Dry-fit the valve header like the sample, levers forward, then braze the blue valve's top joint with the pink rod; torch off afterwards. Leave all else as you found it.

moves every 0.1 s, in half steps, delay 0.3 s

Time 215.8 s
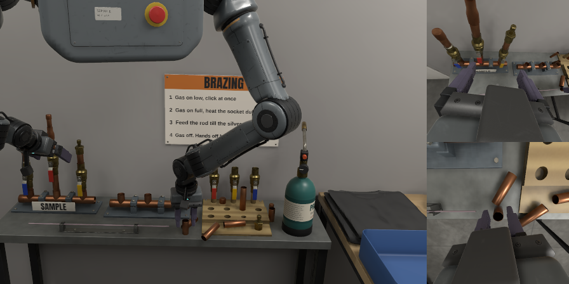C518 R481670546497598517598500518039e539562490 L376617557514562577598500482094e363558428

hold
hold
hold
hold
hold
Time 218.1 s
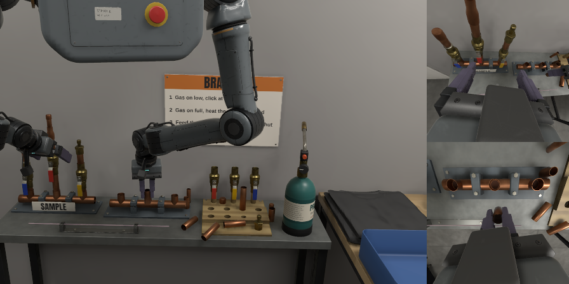C518 R443653568497598517598499518020e516573511 L376617557514562577598500482094e363558428

R433484539e438498538
R452488527e457496526
R477496512
hold
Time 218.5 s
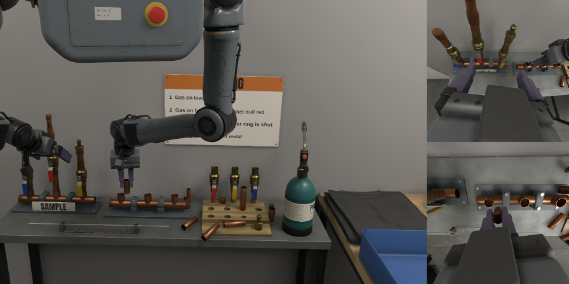C518 R425649579497598517598499518020e500573522 L376617557514562577598500482094e363558428

hold
hold
R499512502499500502500
R501526503
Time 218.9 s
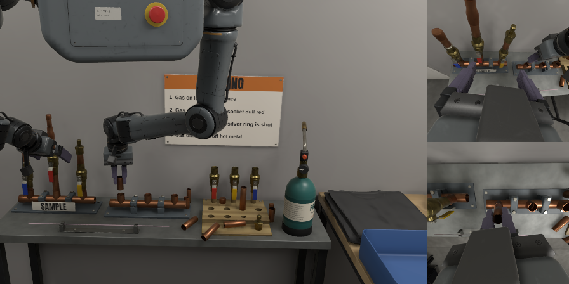C518 R422648580497598517598500518020e497573524 L376617557514562577598500482094e363558428

R502530501
R502526501
R499522502
R500522500
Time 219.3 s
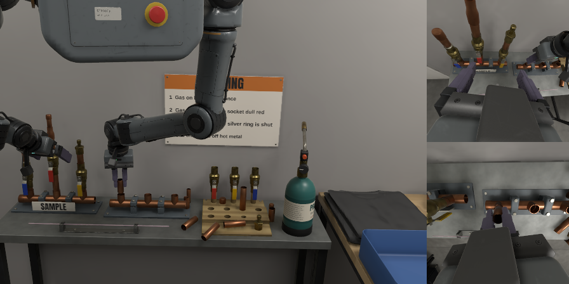C518 R422653580497599517598500518020e495573523 L376617557514562577598500482094e363558428

R503524499
R504524498
R504516498
hold
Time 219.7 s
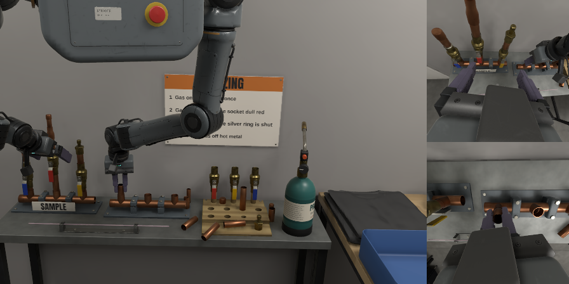C518 R422657580496599517598501518020e493573523 L376617557514562577598500482094e363558428

hold
R503508499
R500502500500500500514
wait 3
R500500500
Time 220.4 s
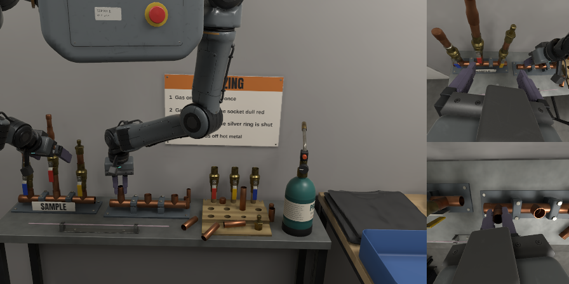C518 R422658580497598517598500518020e493573523 L376617557514562577598500482094e363558428

hold
hold
hold
R502478497
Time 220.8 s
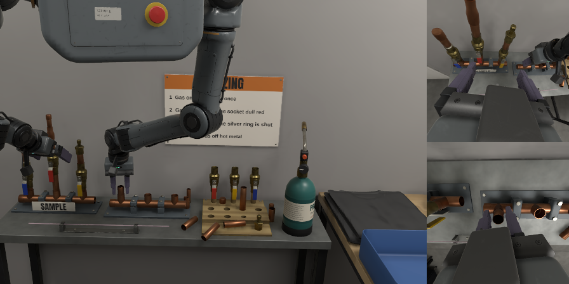C518 R422658580497598517598500518034e493573523 L376617557514562577598500482094e363558428

R507456492500500500505
R530442492
R557440494
R584456496502500501500
R599476498503500499500
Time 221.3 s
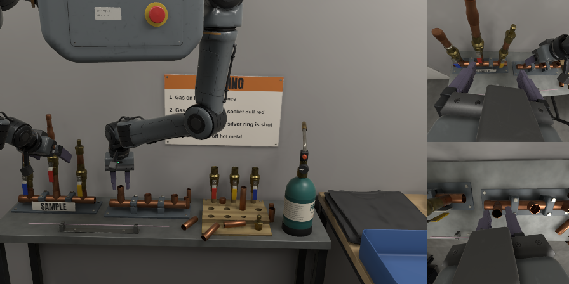C518 R424649579496598517598501518034e499573522 L375617557514562577598500482094e363558428

R608492498503500499500
R608500501
R608504501503500499500
R606506502
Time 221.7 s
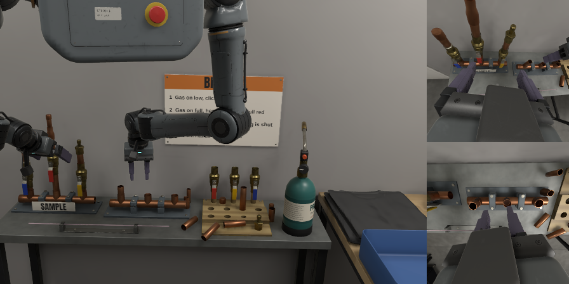C518 R445643579496598519598501518039e516573513 L376617557514562577598500482094e363558428

R606506502503500499500
R606504502
R606504502503502502500e505482436
R606506502504502500500e497482445
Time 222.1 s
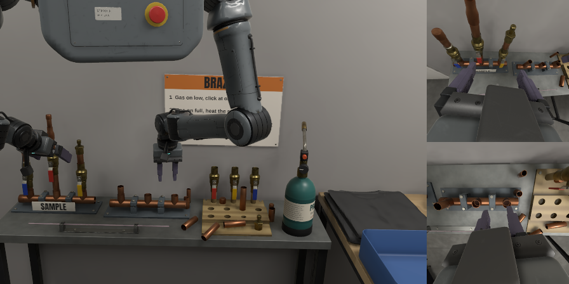C518 R469644579496598520598500518039e524569498 L376617557514562577598500482094e363558428

R608506501503500499500e490486454
R606504502503500499500e484490465
R608504501503500499500e485494477 L500500500
R608504501e492498490
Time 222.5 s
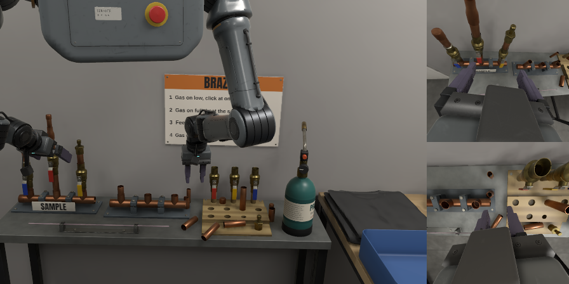C518 R493645579496597522598500518039e523566485 L376617557514562577598500482094e363558428

R607504500502500501500
R601504502
R581504501503500499500
R557502501
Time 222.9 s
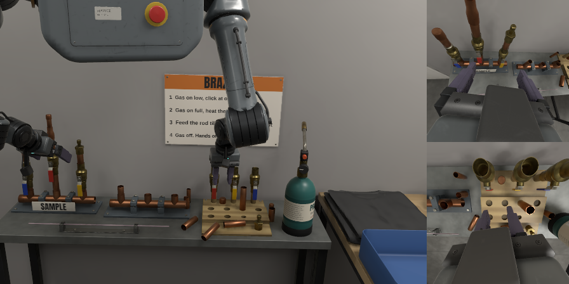C518 R517646579495597524598500518039e521565482 L376617557514562577598500482094e363558428

R531502499
hold
hold
hold
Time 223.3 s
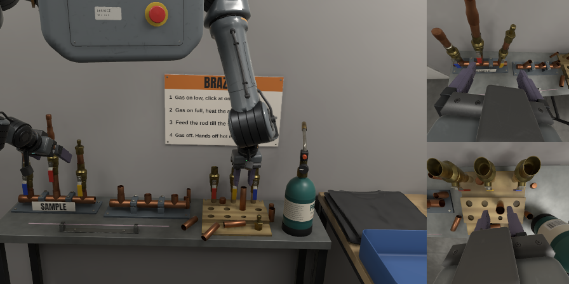C518 R530646579495597525598500518039e524565484 L376617557514562577598500482094e363558428

R501522503
R500544504
R499548506
R499542506
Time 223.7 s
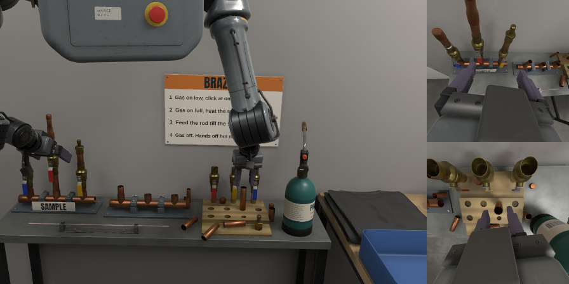C518 R530648579495597525598500518039e524565484 L376617557514562577598500482094e363558428

R501526503
R500508500
hold
R500500500500500500461
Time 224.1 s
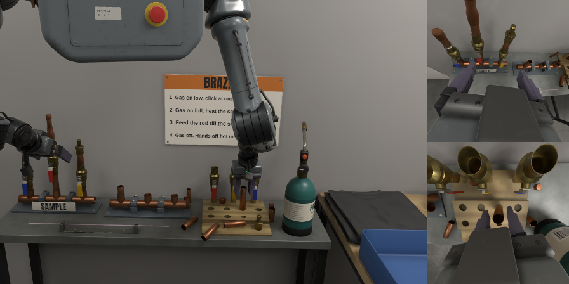C518 R530657581495597525598500518039e525566487 L376617557514562577598500482094e363558428

hold
hold
hold
hold
hold
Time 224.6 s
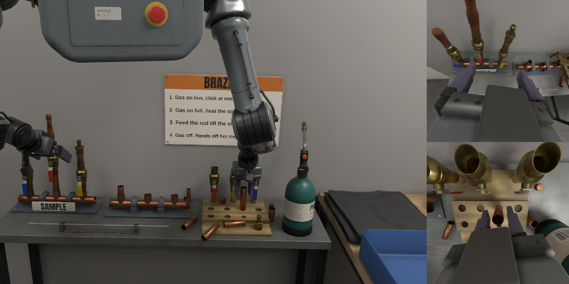C518 R530657581496597525598500518027e525566487 L376617557514562577598500482094e363558428

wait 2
R500478500
R494456499
R468448500
R437448500
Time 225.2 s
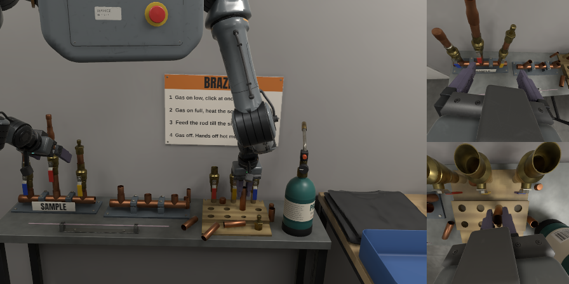C518 R530657580495597525598500518021e525566487 L376617557514562577598500482094e363558428

R413452502
R404458501
R401462499
R398468500
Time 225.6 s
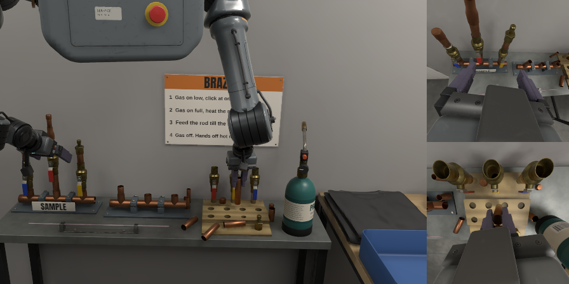C518 R520645580496597525598500518021e520565483 L376617557514562577598500482094e363558428

R395474501
R394480503
R392486502
R391492501
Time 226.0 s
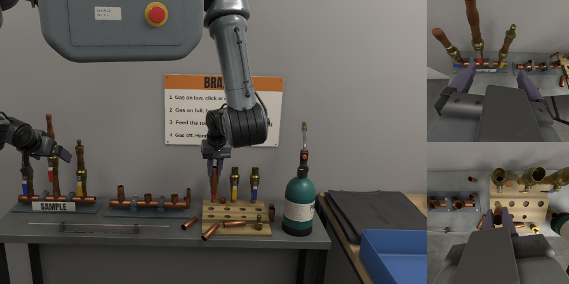C518 R498637581496597525598500518021e523565482 L376617557514562577598500482094e363558428

R392498499
R392502499
R393508497
R397510497
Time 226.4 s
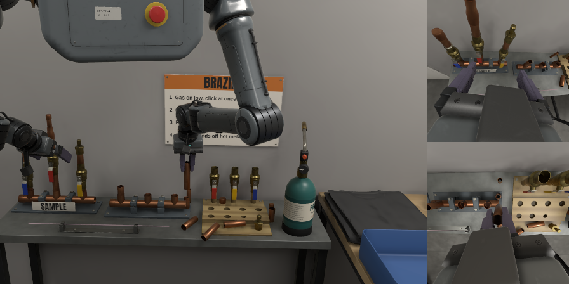C518 R474635581496597525598499518021e531567499 L376617557514562577598500482094e363558428

R417508500
R440504499
R469502498
hold
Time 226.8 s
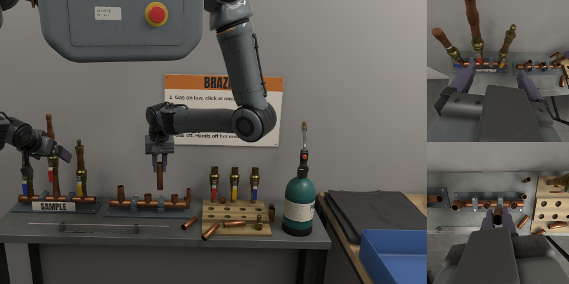C518 R451636581496597526598499518021e525571516 L376617557514562577598500482094e363558428

hold
hold
R499514502
R499526502
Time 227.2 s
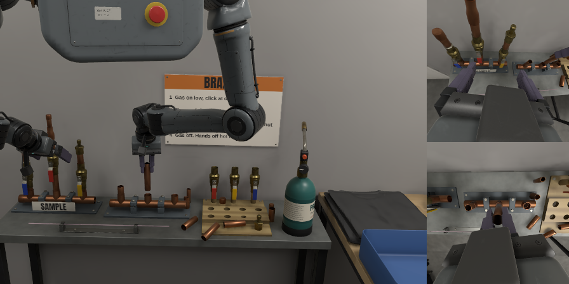C518 R445637581496597525598500518021e522571517 L376617557514562577598500482094e363558428

R498528499
R500524500
R500522500
R500522500
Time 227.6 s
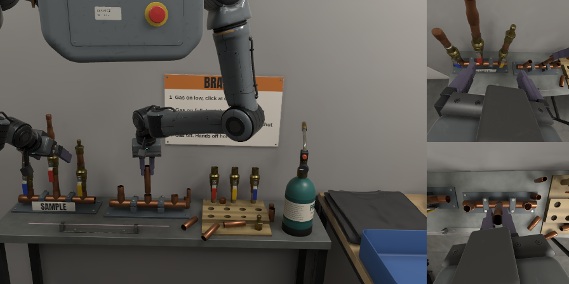C518 R445641581496597525598500518021e521572517 L376617557514562577598500482094e363558428

R501524498
R504524498
hold
R505514496500500500500
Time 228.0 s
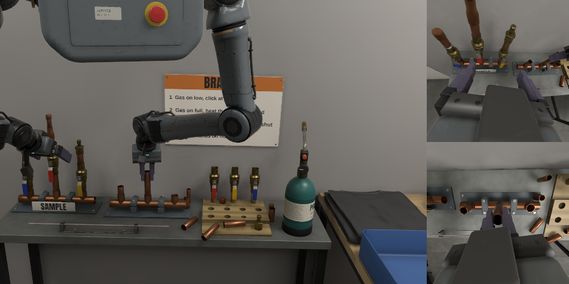C518 R445645581496597525598500518021e519572516 L376617557514562577598500482094e363558428

hold
hold
R502508497
R501504498500500500513
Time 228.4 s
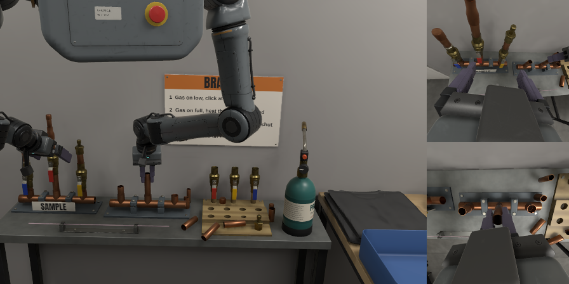C518 R445646581495597526598500518021e519572516 L376617557514562577598500482094e363558428

R501502498
hold
hold
hold
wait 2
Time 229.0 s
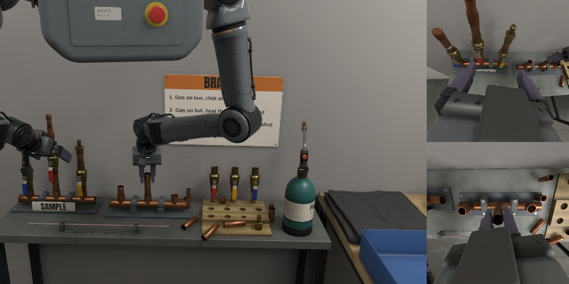C518 R445647580495597526598500518034e519572516 L376617557514562577598500482094e363558428

hold
R500480496
R503460490500500500509
R517444491
R533438496503502499500
R561452506503504499500
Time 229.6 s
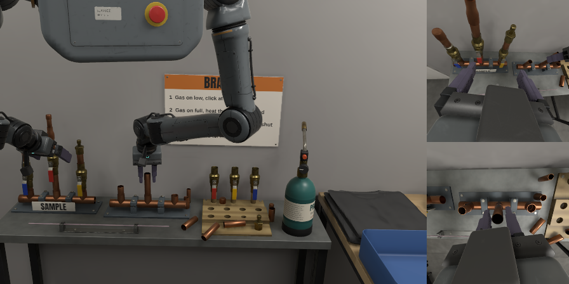C518 R445643580495596526598500518034e521572516 L376617557514562577598500482094e363558428

R586470516504504500500
R597486517504504500500
R596496522504506500500
R597502525504506500500e503486428
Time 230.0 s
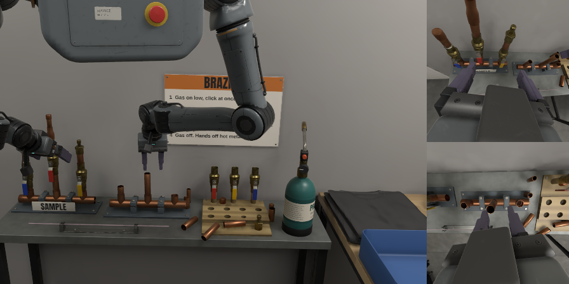C518 R456632580495596527599500516043e532569510 L376617557514562577598500482094e363558428

R599506526506506501500e493488433
R600508527507506500500e478492438
R597506525505506499500e467496450
R597506525505506499500e467498465
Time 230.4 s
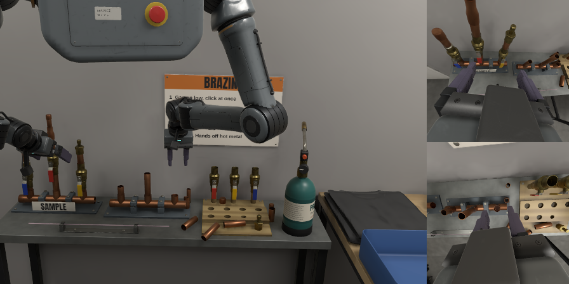C518 R477631585496595531599500512043e532566494 L376617557514562577598500482094e363558428

R601506525504506500500e472502481
R602506523504504500500e478504494
R597506525507504500500
R597506525506506501500
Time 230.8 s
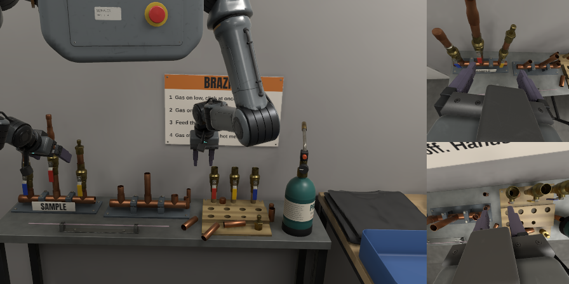C518 R499633590497594535600500508043e524565485 L376617557514562577598500482094e363558428

R599504526504506500500
R597506525504506500500
R591506523504506500500
R573504518503504499500
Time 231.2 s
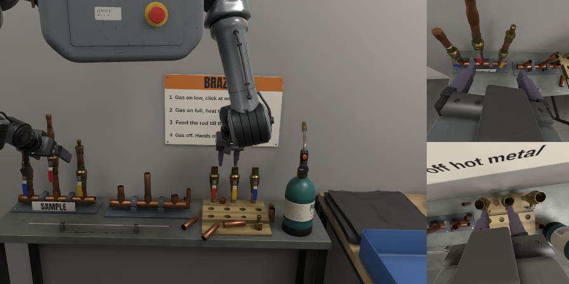C518 R521634595498592539600500504043e523567488 L376617557514562577598500482094e363558428

R550502513503502499500
R526502506
hold
hold
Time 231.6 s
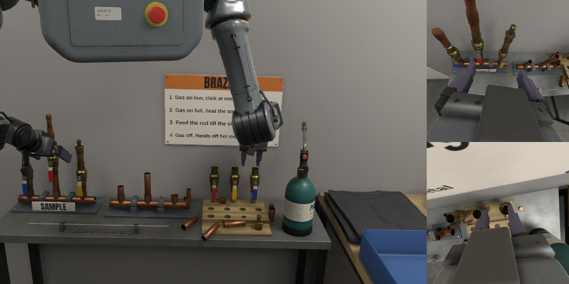C518 R539635600499591542600500501043e528567493 L376617557514562577598500482094e363558428

hold
R500516504
R500532507
R499538509
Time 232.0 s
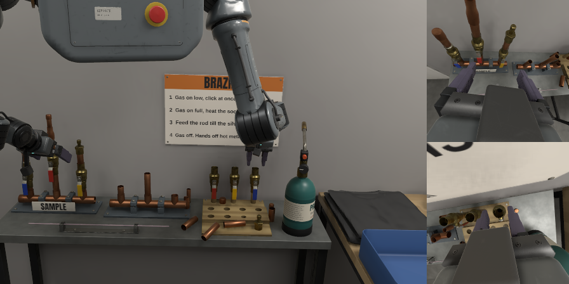C518 R542635600499591542600500501043e528567494 L376617557514562577598500482094e363558428

R499534509
R501520505
R502506501
hold
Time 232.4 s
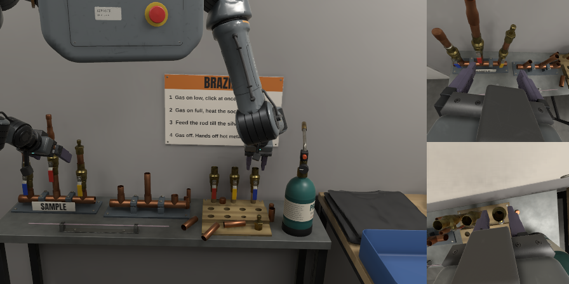C518 R542642602499591542600500501043e529567496 L376617557514562577598500482094e363558428

R500500500500500500460
R500500500500500500460
R500500500500500500460
R500500500500500500463
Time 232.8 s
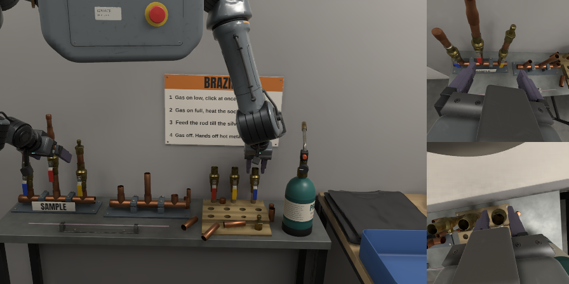C518 R542644603499591542600500501043e529568497 L376617557514562577598500482094e363558428

hold
hold
hold
hold
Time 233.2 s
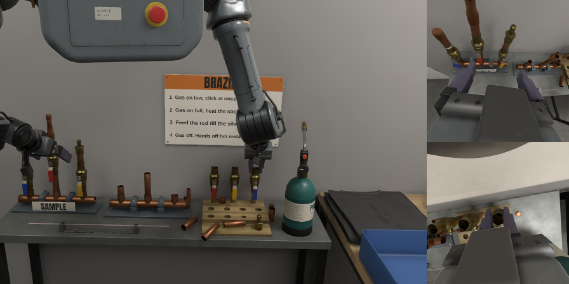C518 R542643603499591542600500501026e529567497 L376617557514562577598500482094e363558428

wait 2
R498480499
R498458496
R492440490
R479428481
R464424467
R452424455
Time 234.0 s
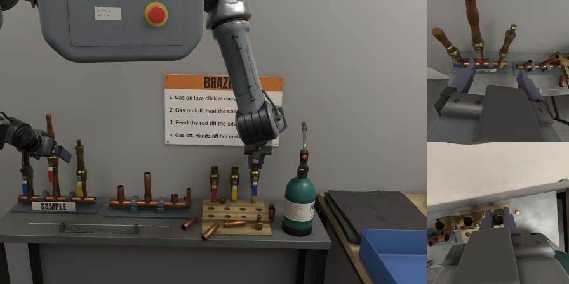C518 R541635601500591542600500501026e528567494 L376617557514562577598500482094e363558428

R441430451
R432438453
R420450458
R412460464
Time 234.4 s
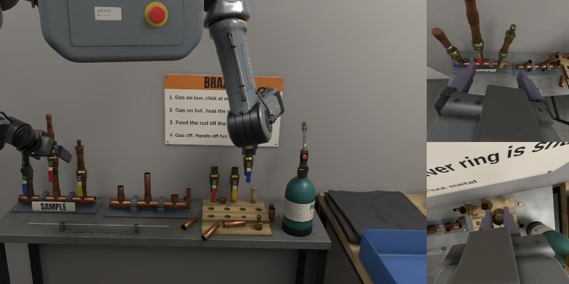C518 R531619592500591542600500501026e521566486 L376617557514562577598500482094e363558428

R411470473
R418480482501500498500e580460459
R426486484e647454494
R434492482e654458538
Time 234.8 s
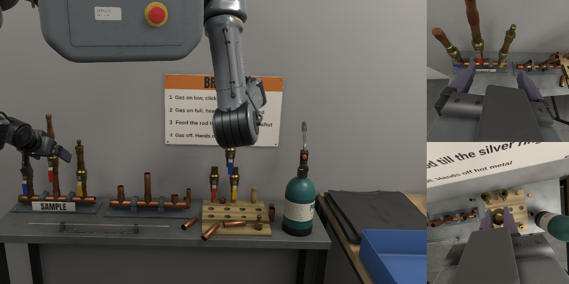C518 R512610584500591542600500501026e515563476 L375617557514562577598500482094e363558428

R434494486501500503500e641466580
R434496489501500503500
R436496490
R435496487
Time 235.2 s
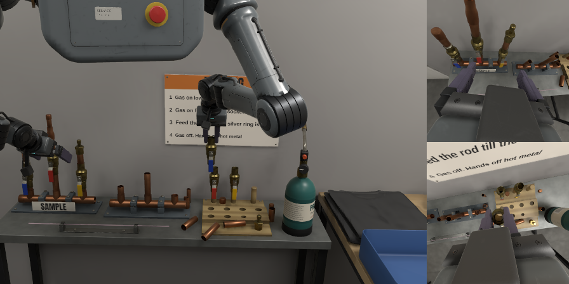C518 R496608581500591542600500500026e547554483 L376617557514562577598500482094e363558428

R434496486
R426494487e489498628
R418494486e459520594
R409496486e435536578
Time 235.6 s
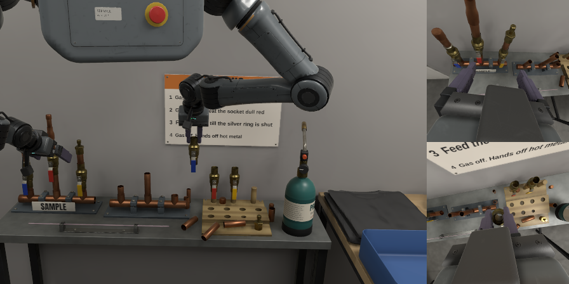C518 R482607578500590543600500501026e565546522 L376617557514562577598500482094e363558428

R399498487e418546565
R393506493e405550551
R393516497e399548538
R398528503e401542525
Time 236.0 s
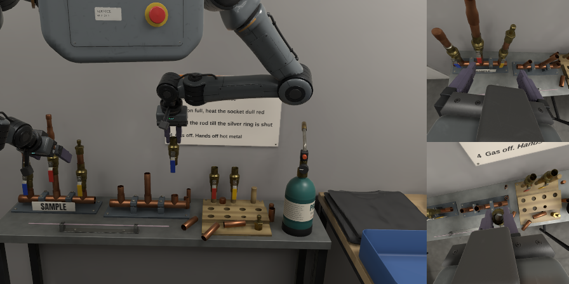C518 R463607575500590543600500500026e553552541 L376617557514562577598500482094e363558428

R405538511e407534520
R413548518e412526515
R420556525
R436554525
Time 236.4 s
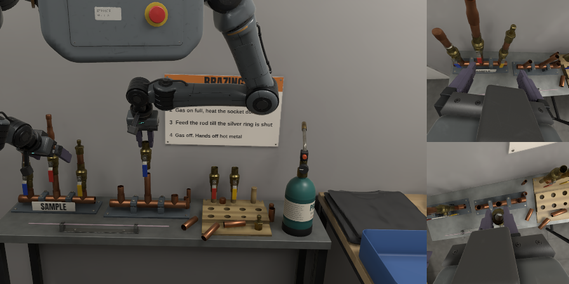C518 R441613576500590543600500500026e531562548 L376617557514562577598500482094e363558428

R456544523
R476528514
R492510505
hold
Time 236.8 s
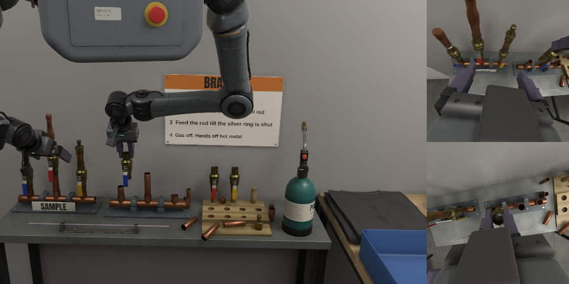C518 R426625581500590543600500501026e516565551 L376617557514562577598500482094e363558428

R502498501
hold
R495504501498500499500
R483512502
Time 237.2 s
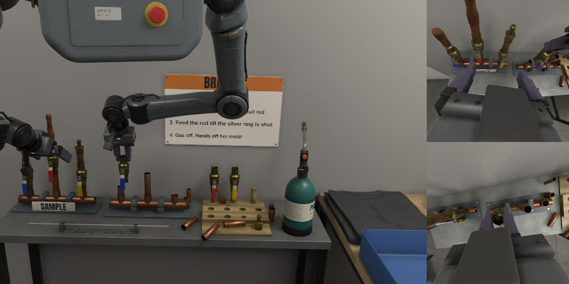C518 R425627582500591543600500501026e515565551 L376617557514562577598500482094e363558428

R479518504497500501500
R485520503
R495520501
R499518502
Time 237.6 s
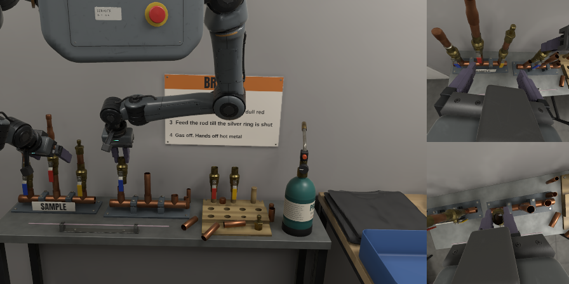C518 R422629583500591541600500501026e512566550 L376617557514562577598500482094e363558428

R500518500
R500518500
R502518501
R503520499498500499500
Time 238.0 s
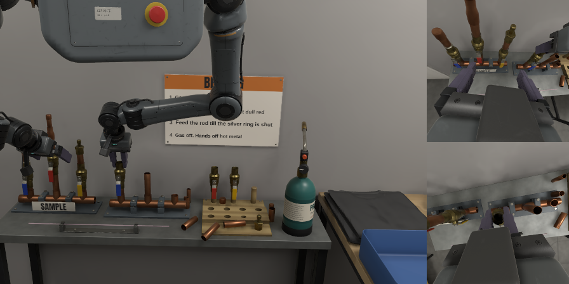C518 R422634583499591541600500501026e510566550 L376617557514562577598500482094e363558428

R505514499
R505514499
hold
hold
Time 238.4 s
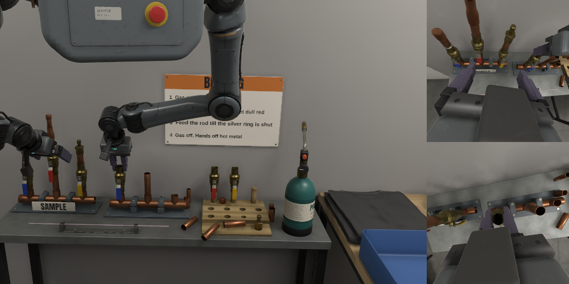C518 R422636583500591541600500501026e510566550 L376617557514562577598500482094e363558428

R503508499
R503504499500500500512
R500502500
hold
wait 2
